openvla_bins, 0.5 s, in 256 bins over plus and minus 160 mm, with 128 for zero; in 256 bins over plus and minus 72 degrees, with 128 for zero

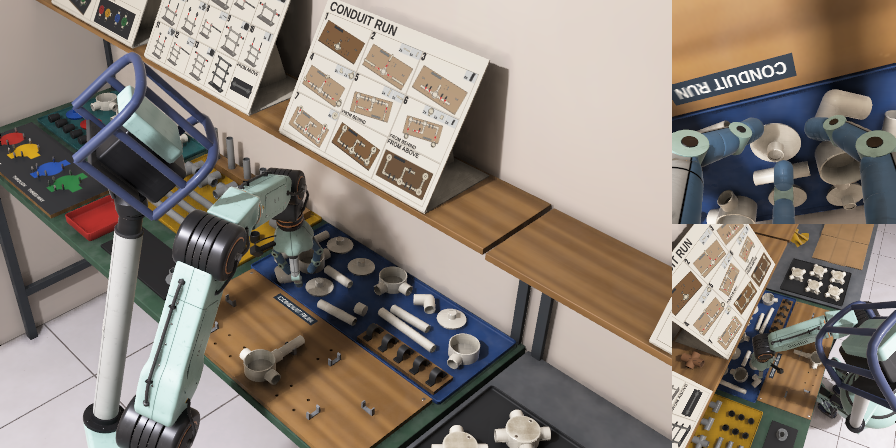R -83 110 1949, 10 75 65, 1 -66 75, 41, tips 0 -28 147, 25 14 147, -25 14 147. Base. Camera 1294, 0 -81 -58

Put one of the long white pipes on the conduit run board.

132 73 205 131 100 83 73 128 128 128 128 128 128 128 128 128 128 128 128
